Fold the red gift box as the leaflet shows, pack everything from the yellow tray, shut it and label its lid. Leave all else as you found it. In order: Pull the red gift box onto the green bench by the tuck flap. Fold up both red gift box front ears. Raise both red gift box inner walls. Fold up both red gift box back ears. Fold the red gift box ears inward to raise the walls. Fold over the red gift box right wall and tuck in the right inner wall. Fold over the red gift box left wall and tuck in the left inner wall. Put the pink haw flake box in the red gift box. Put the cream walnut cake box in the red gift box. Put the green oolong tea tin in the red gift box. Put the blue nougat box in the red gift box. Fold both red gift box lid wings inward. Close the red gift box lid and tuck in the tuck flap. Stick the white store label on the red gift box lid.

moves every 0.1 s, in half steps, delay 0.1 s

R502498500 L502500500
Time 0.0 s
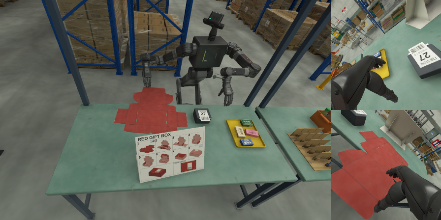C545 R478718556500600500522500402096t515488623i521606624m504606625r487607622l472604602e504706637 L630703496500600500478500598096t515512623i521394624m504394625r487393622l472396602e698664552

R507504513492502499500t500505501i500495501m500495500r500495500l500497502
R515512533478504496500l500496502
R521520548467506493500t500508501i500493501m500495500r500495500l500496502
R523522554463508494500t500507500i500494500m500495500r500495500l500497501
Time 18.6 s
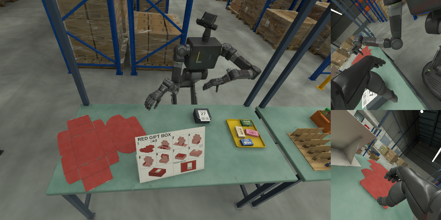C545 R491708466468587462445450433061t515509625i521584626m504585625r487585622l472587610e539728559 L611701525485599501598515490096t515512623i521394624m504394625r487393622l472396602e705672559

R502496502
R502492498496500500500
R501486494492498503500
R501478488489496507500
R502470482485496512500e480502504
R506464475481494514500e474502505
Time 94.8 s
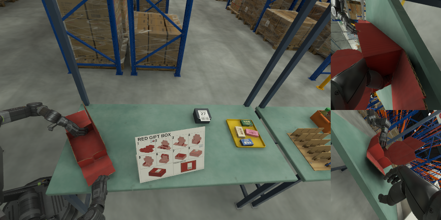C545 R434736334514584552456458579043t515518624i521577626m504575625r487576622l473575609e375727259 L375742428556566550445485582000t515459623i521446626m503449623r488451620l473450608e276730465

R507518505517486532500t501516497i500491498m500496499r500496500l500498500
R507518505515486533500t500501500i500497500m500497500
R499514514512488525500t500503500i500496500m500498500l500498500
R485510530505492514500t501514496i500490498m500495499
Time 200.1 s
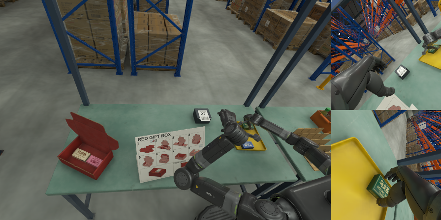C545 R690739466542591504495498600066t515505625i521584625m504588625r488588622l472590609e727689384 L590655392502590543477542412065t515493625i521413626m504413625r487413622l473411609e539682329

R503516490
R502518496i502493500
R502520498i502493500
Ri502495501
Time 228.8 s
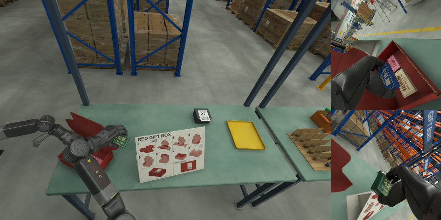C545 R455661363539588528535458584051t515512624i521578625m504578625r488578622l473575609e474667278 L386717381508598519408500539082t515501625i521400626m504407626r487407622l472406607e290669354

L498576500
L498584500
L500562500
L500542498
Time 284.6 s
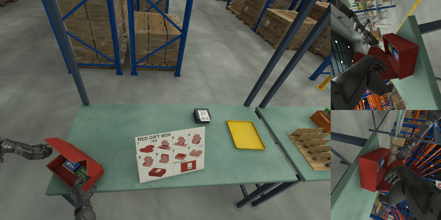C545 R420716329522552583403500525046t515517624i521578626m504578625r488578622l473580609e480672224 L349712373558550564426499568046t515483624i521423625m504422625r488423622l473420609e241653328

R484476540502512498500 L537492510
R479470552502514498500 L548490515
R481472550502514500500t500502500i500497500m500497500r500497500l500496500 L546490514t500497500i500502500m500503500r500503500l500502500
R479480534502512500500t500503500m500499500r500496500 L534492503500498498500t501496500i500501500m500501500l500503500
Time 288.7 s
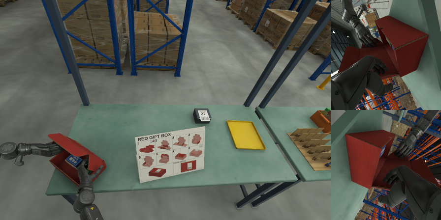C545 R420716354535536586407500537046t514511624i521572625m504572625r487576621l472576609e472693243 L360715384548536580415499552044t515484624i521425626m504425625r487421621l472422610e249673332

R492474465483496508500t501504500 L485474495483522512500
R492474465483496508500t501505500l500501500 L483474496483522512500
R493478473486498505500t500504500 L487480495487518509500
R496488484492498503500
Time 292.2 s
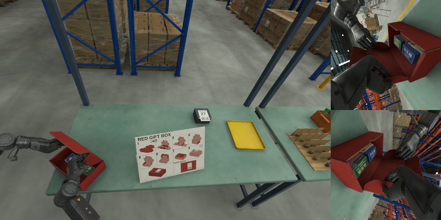C545 R412705353543552574414500550000t517545620i520558624m504557623r488558622l473560609e471690256 L366705381546551573416499554007t516472624i521452624m504447624r488451622l473449609e257645338

Lt502480493
Rt501515494 Lt502480493i500513495m500506499r500502500l500502500
Ri500487495m500497499r500499500l500499500 Li500515494m500505499
R498504496502500498500t501516493i500486495m500496499r500498500l500498500 L499502494502500498500t502480492i500517493m500506498
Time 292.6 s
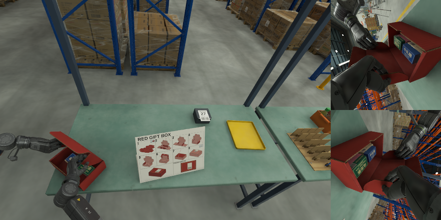C545 R412705353543552574414500550000t517545620i521558624m504556623r488556622l473558609e471690256 L366705381546552572416500554000t516465622i518452624m504452623r488452622l473450609e257645338

R493514487506500495500 L497512486508500495500t502478491i500517492m501507498
R486526477511502493500 L491524475511500493500t502477491
R486534475513502491500t501517492i499485495r500499500l500499500 L489532473513500493500m500505498
R486536475513500491500 L488536475513500491500
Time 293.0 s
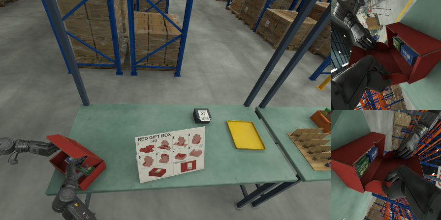C545 R410708350545546576414500551000t518545621i522558625m504556624r488554622l473556609e470693253 L365708378547546575416500554000t516466623i521454624m505454624r488453622l473451609e254651337

R490538479513500493500 L486536479513502491500
R492540483513500493500e487528469 L486538483513502491500
R495540486513500491500 L487540489513500493500
R502538498511496493500 L492536497511496493500
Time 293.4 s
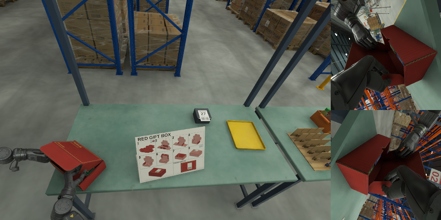C545 R408715346547536581414500551000t518545621i522558625m504556624r488554622l473555609e467699247 L362715374551535579416500554000t516466623i521454624m503454623r488453622l473451609e248668332

R516526519506492495500 L503524510506492495500
R530510539502490498500 L514510525502490498500
R537502553500488500500t500518491i498485493 L523502532500488500500
R540502554498488500500 L523502530498488502500e535480529
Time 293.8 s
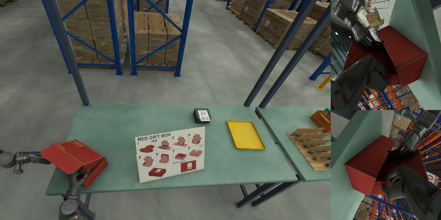C545 R411719350544530585411500546000t518545621i522558625m504556624r488554622l473555609e467700244 L363719376547530583413500549000t516466623i521454624m503454624r488453622l473451609e248678329

R535502549498490500500r500496498 L521500526498488502500e533480527
R528500537500492500500 L516500523498490500500e526486520
R516500523500494500500 Lt502476491m501506497r501504498
Rt501518491r500498499 L502500504500498500500
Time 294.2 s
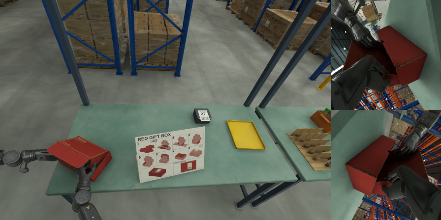C545 R417719358538530588408500540000t517545621i521558625m504556624r487553621l473555609e470695247 L366719381541530586410500543000t516466623i521454624m503454624r488453622l473451609e254675334

hold
L500500500
Lt502478492i498514493r500502499
L500498500t501490497i499507497m501503499r500501499
L498496496t500501500i500499500m500499500r500499500
L490496483494506503500l500499500
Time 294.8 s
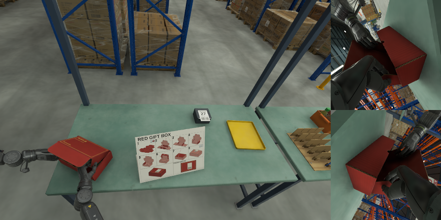C545 R418719359537530588408500539000t518545621i521558625m504556624r487554621l473555609e470694247 L366719381540530586409499542000t515467624i521454624m503454624r487453622l473451609e255675334

L481496466486512505500t500501500i500498500m500498500r500498500l500498500
L472490438479512510500t500501500i500498500m500498500r500497500l500497500
Rt501519491i499484494r501499500 L464484417471506515500t500503499i500496500m499496499r500496500l500495500
L463466407469492511500t500509500i500483502m499485501r501490500l500485500
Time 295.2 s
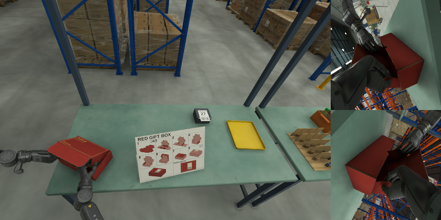C545 R417719359537530588408500539000t517545621i521558625m504556624r487554621l473555609e470694247 L363719374544539581412500548003t515470624i521452624m503452624r488451622l473449609e251668334

L471448406472478505500t500513500i500480501m500481501r499481501l500484500
L488442415474470503500t500516501i500479501m501479502r498473502l499479500e506430503
L507444427476468500500t500517501i500480500m500482501r499476500l500483500e532442517
L526448439476468500500t500517501i500481500m501482501r501485499l499479500e559450530
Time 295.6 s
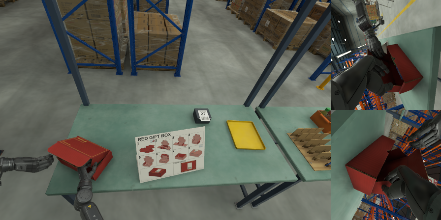C545 R418719359537530588408500539000t517545621i521558625m504556624r488554622l473555609e470694247 L357711356533556576407504537035t515482624i521432625m502433625r487432623l473431609e249651334

L539452444476468500500t500517500i500481500m501480500r501484498l501485499e580454534
L545452449476468498500t500517499i500482500m502480500r501482499l501487497e594454533
Rt501519490i499483492 L548454453476466498500t500514498i500483499m501481499r500483499l500487494
L551454465476466498500i500487498m501486499r500486500l499488495
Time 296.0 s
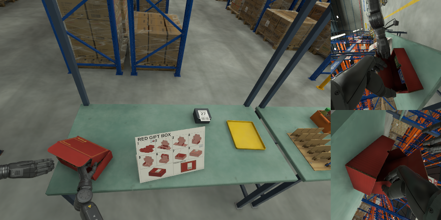C545 R418719359537530588408500539000t517545621i521558625m504556624r488554622l473555609e470694247 L364701344516569571401509514082t515504625i521407626m503408626r487408622l473410609e263641340

L552456481476468500500r500491500
L561460510476468498500l499494497
L571460543476468498500
L575468569476468498500e566478498
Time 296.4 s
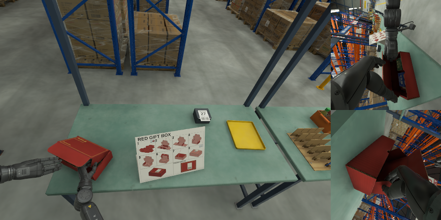C545 R418719359537531588408500539000t517545621i520558625m504556624r488554622l473555609e470694247 L374693339501580560401510489096t515512623i521394624m504394625r487393622l472398603e282633343

L574480581478470498500e564488498
Rr500499500 L557496569478470498500
L533508545478468498500
L515516527476468498500
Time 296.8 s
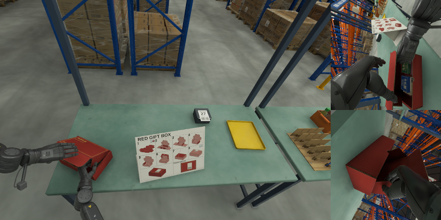C545 R418719359537531588408500539000t517545621i520558625m504556624r488554622l473555609e470694247 L389689353490589544406507465096t515513623i521394624m504394625r487393622l472396602e295630343

L508518519478468496500
L506522516478468498500
Rt502518491i500485494r499500500 L503526512478468498500
Rt501508496i500493497m500498499r499500500 L501528510476468498500
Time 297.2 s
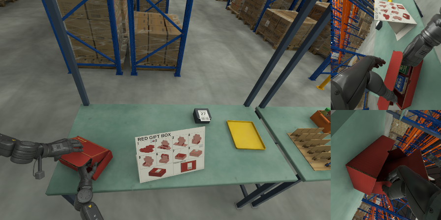C545 R418719359537531588408500539000t517545621i520558625m504556624r488555623l473555609e470694247 L391693357483595525417500444096t515513623i521394624m504394625r487393622l472396602e301634343

R496498498t500499500i500501500m500501500r501500500 L501528510476468498500
R488496483494494503500t500499500r501501500l500501500 L499520506484478500500
R480494464486486505500t500499500i500502500m500502500r501502500l500502500 L498508502
R472490438479488508500t500499500i500502500m500503500r500503500l500503500
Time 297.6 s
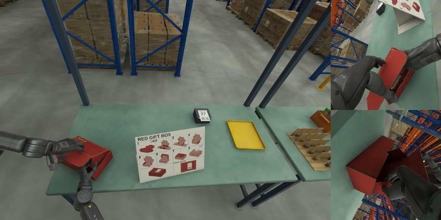C545 R417719358536532588407500538001t516543622i519559625m504557624r488555623l473556609e471693247 L392699358480598506431491429096t515513623i521394624m504394625r487393622l472396602e305639344

R462484417471494511500t500498500i500504500m500504500r500504500l500505500
R474484420465498511500t499486501i500509500m500510500r500514499l500512500
R504486441463500512500t499478502i501514500m500515501r500518499l500516500
R546490461471500509500t499477502i501516500m500517501r500513499l498519500
